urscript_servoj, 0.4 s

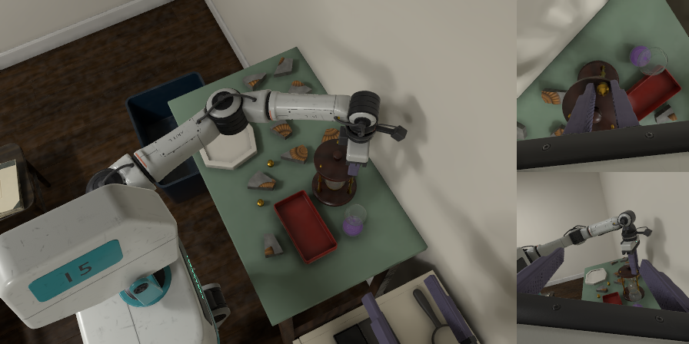R joints 59 47 -12 81 -46 89 -23, 480 -213 449, 4 100 -7, 92 -7 -38, 128. L joints 96 15 -84 50 -91 100 2, 606 151 186, 0 0 -100, -54 -84 0, 27. Torso joints 360. Base. Camera 235 -337 1370, 11 43 -89, 91 -40 -8
servoj([1.0243, 0.8186, -0.2122, 1.4173, -0.8111, 1.5585, -0.4079]) # right
rq_move(0) # right
servoj([1.6674, 0.2701, -1.4584, 0.8775, -1.5869, 1.7379, 0.0403]) # left
rq_move(202) # left
set_torso([0.360])
set_base([0.000, 0.000, 0.0000])

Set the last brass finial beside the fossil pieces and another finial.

servoj([1.6688, 0.2704, -1.4620, 0.8804, -1.5846, 1.7357, -0.8433]) # left
